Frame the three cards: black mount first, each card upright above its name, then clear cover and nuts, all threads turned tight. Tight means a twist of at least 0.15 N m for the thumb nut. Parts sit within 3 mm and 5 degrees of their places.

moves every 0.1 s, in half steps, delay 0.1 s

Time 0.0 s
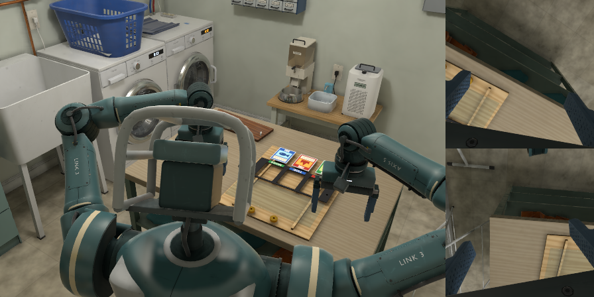C532 R573660426499600500403499525110e610609361 L490658471501600500403501524110e417617457

hold
B500501499
B500503497
B501506493
B502509489
B502512486
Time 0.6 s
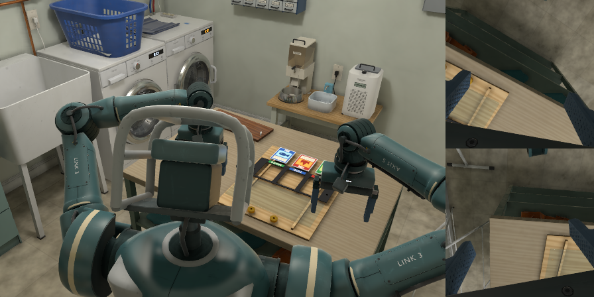C532 R573660426499600500403499526110e608609360 L489658471501600500403500525110e416617459

B502514483
B503517480
B504520476
B504522473
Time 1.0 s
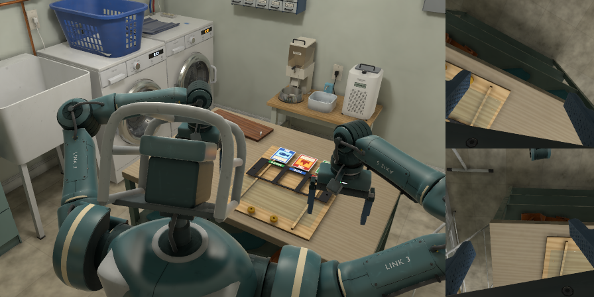C532 R570660424499600500405499531110e602609357 L489658474501600500405500530110e416617465

B505524471
B505527469
B505529466
B506530463
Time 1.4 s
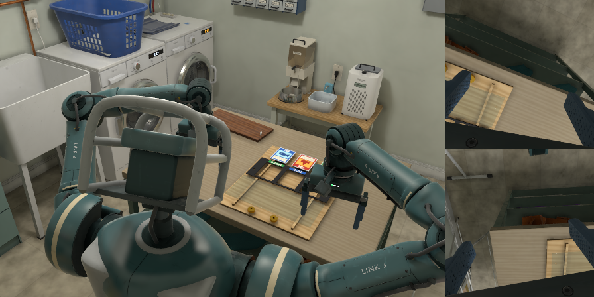C532 R565660421499600500408499539110e591609351 L489658478501600500408500539110e415617476

B507532461
B507534460
B507535458
B507536457
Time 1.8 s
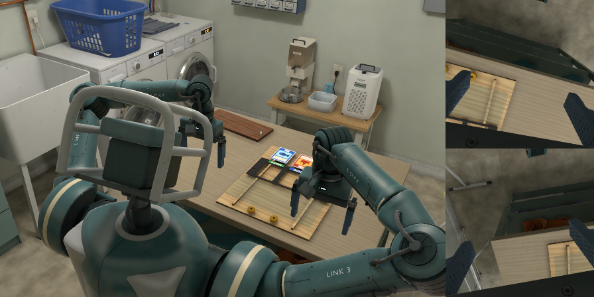C532 R558660419499600500413499550110e576609346 L489658484501600500413500549110e415617490

B507537455
B508538455
B508539454
B508539454
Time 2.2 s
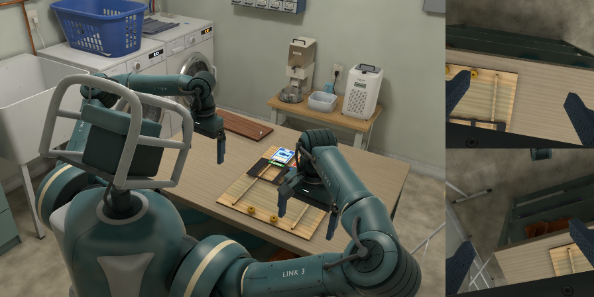C532 R550660416500600501421499561110e557609342 L490658490501600500421500561110e418617507

B508538454
B508538454
B507538455
B507537455
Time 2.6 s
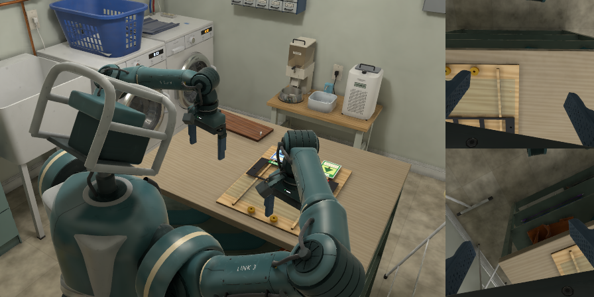C532 R541660415500600501430499572110e537609340 L493658497501600500430500572110e423617524

B507536456
B507536457
B507535459
B507533461
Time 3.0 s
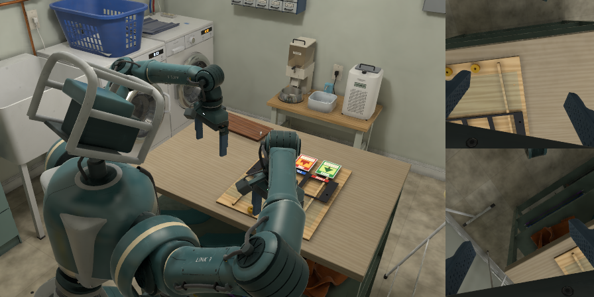C532 R532660415500600501441499581110e518609342 L495658503501600500441500580110e430617539

B507531462
B506529465
B505527468
B504525470
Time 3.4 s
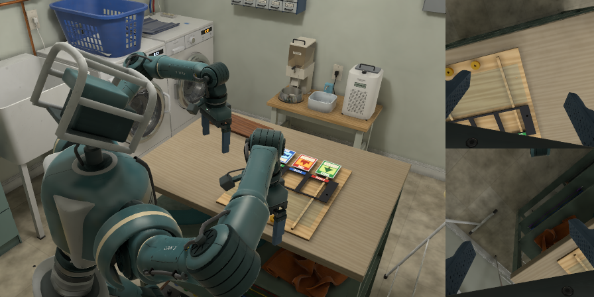C532 R525660416500600501451499587110e503609345 L499658508501600500450500587110e438617551

B504523472
B504521475
B503519478
B503516481
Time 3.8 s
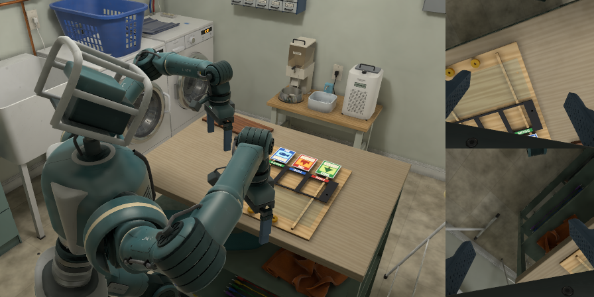C532 R519660418500600501458499591110e491609348 L501658511501600500458500591110e445617559

B502513484
B502510488
B501507492
B501504495
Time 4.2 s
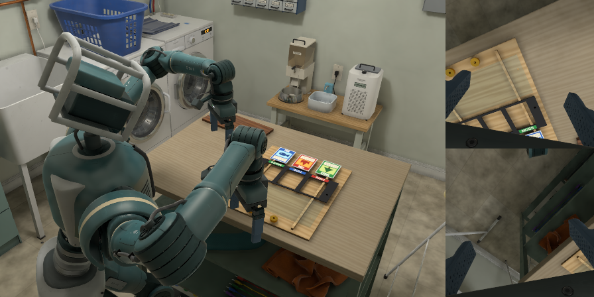C532 R516660419500600501463499593110e485609351 L503658513501600500463500593110e449617564

hold
B498502496
B493504491
B489508485
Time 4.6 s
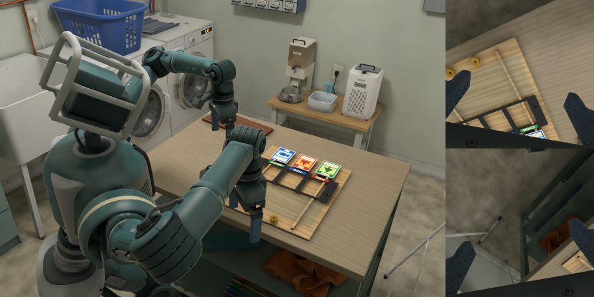C532 R515660418500600501464499593110e483609351 L503659513501600500464500593110e450617564

B485511479
B481514472
B477516467
B473519462
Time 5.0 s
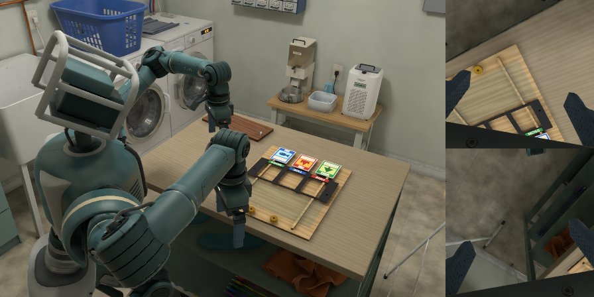C532 R505660414500600501470499595110e469609349 L499659509501600500470500595110e449617564

B470522456
B466525450
B463528446
B460530442
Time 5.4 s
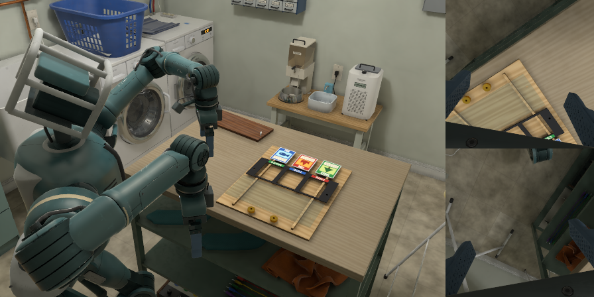C532 R484660408500600501483499599110e439609348 L491659503500600500483500599110e448617563

B458532438
B456534434
B453536430
B451538427
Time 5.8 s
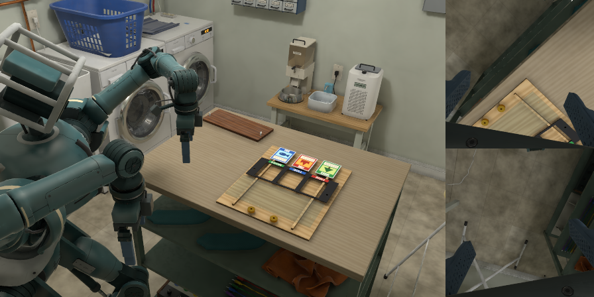C532 R452660403500600501502499600110e396609353 L476659495500600500502500600110e446617563

B450539425
B449541423
B447542421
B446542420
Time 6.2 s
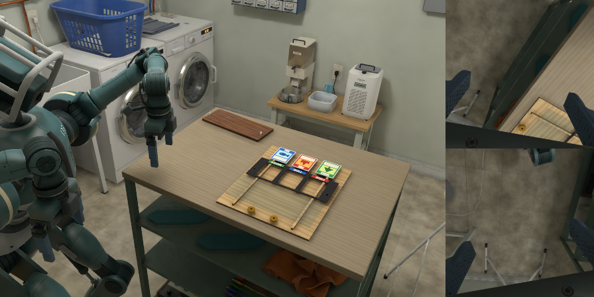C532 R413660406500600501525499597110e347609370 L458658490500600500525500597110e444617563

B446542419
B446543418
B446543418
B446543419
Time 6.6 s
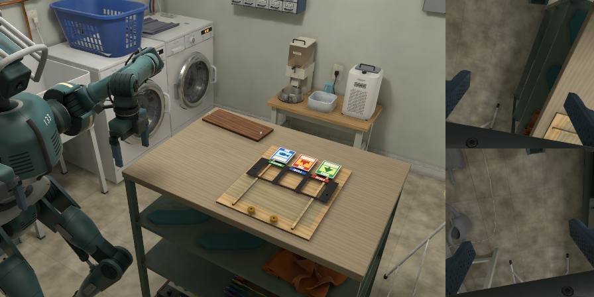C532 R372660419501600501549499587110e300609401 L437658489500600500548500588110e442617563

B446542420
B447542420
B449540423
B450539425
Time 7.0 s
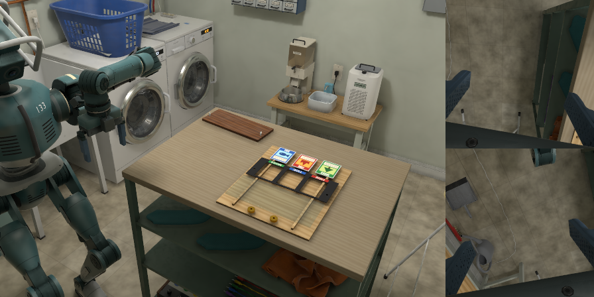C532 R336660442501600500569499573110e262609442 L416658494500600499569500573110e440617564

B451538427
B453536430
B455534434
B458532438
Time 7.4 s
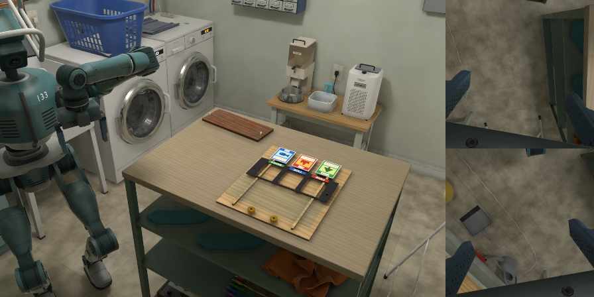C532 R310660470501600500583499555110e237609486 L400658502500600499583500556110e438617565

B461530442
B464527447
B467524451
B470522457
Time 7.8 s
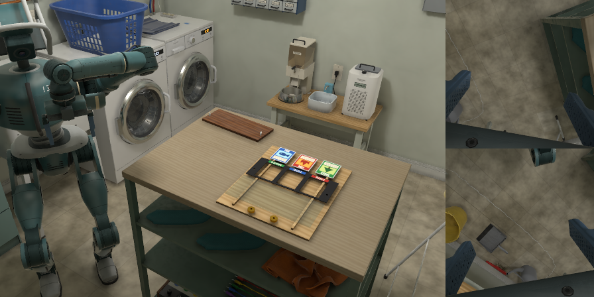C532 R294660496501600500592499539110e226609525 L388658511500600499592500540110e437617566

B474519462
B478516467
B481513473
B485510479
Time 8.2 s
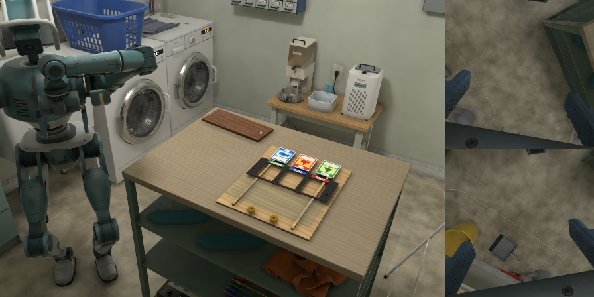C532 R286659514501600500596499528110e222609552 L381658519500600499596500528110e437617567

B490507485
B494505491
hold
B497501498
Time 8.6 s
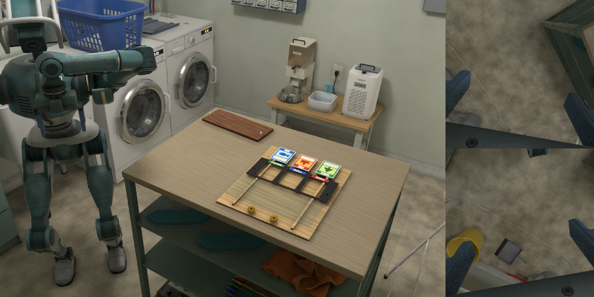C532 R283660522501600500597499523110e221609563 L379658522500600499597500523110e437617568

B494503496
B489506492
B485509489
B481511487
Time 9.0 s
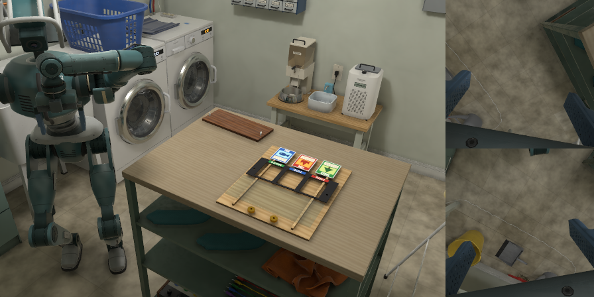C532 R283660526501600500598499522110e221609567 L378659524500600499598500522110e437617569

B477513484
B473515481
B469518478
B466520476
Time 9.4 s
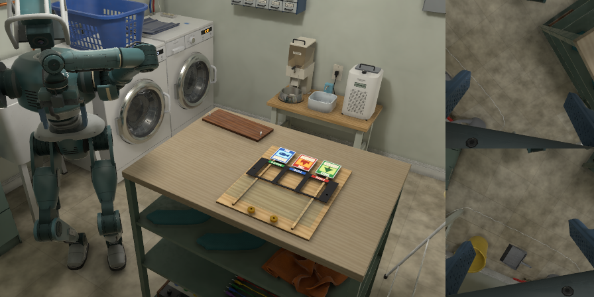C532 R282660539501600500599499517110e222609584 L377659532500600500598500517110e438617575

B463522473
B460524471
B457526469
B454528467
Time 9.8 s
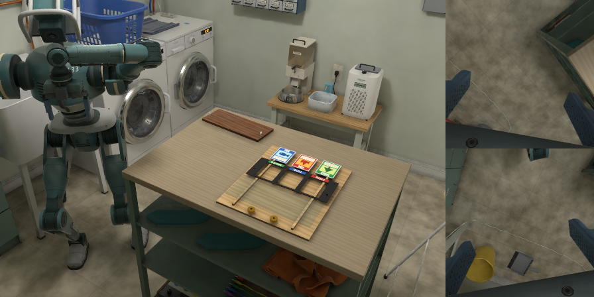C532 R282660561501600500600499509110e226609611 L376659547500600500600500509110e440617584

B451530465
B449531463
B446532461
B444534459
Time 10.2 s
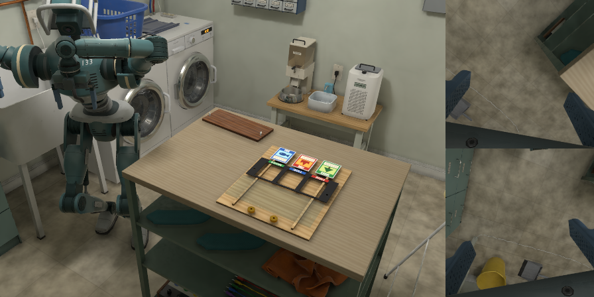C532 R285660590501600500600499498110e234609646 L377658566500600500600500499110e444617596

B443535458
B442536458
B440537457
B438538455
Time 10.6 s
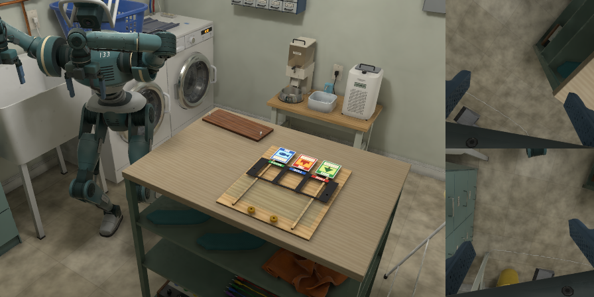C532 R292660625501600500599499485110e249609686 L380658589500600500599500486110e451617610

B438538455
B438538455
B437539454
B438539455
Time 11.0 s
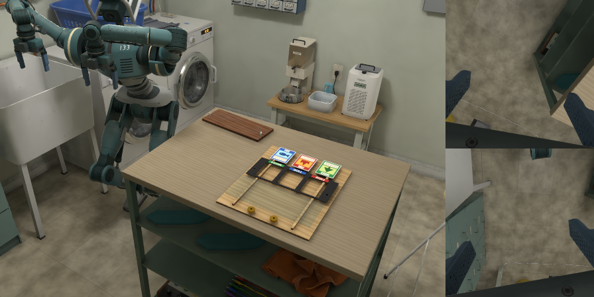C532 R304660660501600500596499472110e271609727 L387659613500600500596500472110e460617624

B438538455
B438538455
B439537456
B440537457
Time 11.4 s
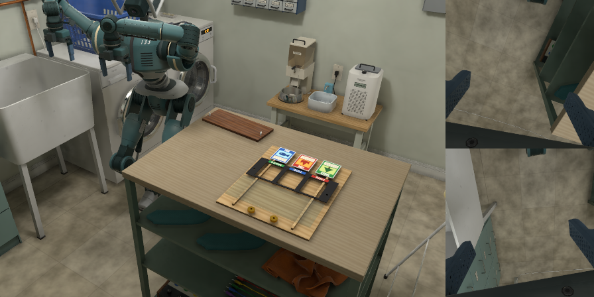C532 R322660694501600500591499459110e298609765 L397658635499600500591500459110e471617636

B442536458
B443535459
B444534459
B447532461
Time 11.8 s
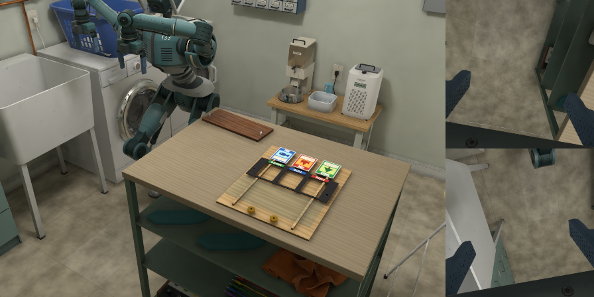C532 R343660723501600500585499447110e328609797 L410659655499600500585500447110e483617646

B450530463
B452529466
B454527468
B457525469
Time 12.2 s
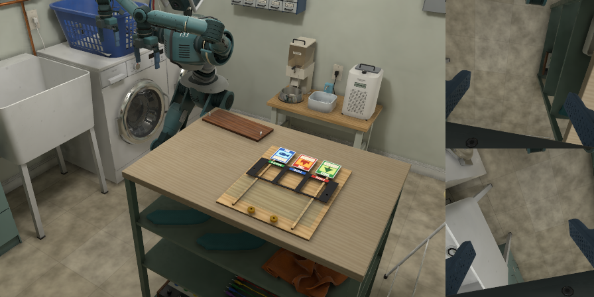C532 R364660746500600499578499438110e358609821 L422658671499600500578500438110e494617654

B461524471
B464522474
B467519477
B471517479
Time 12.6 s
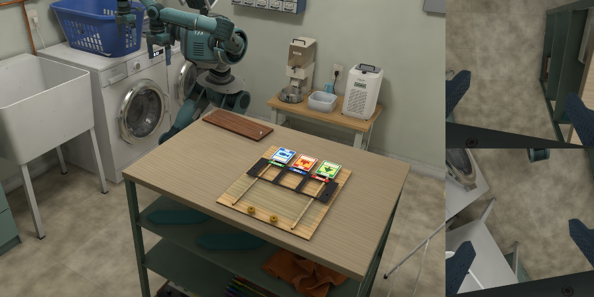C532 R383660763500600499572499431110e383609837 L434658682499600500573500431110e504617659

B475515481
B478512485
B482510488
B486508490
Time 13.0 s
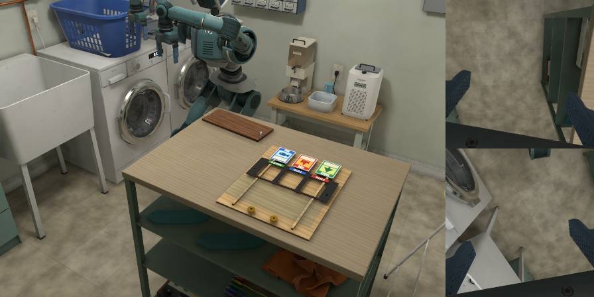C532 R395660772500600500568499427110e400609847 L441659689499600500568501427110e510617661

B491506493
B495503496
hold
B499502499
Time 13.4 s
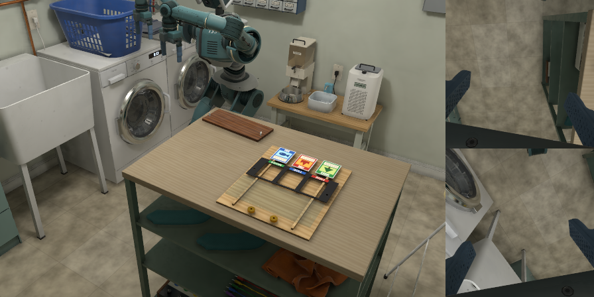C532 R400660776500600500566500425110e406609850 L445658691499600500567501426110e513617662

B498505499
B496508498
B495510497
B493512496
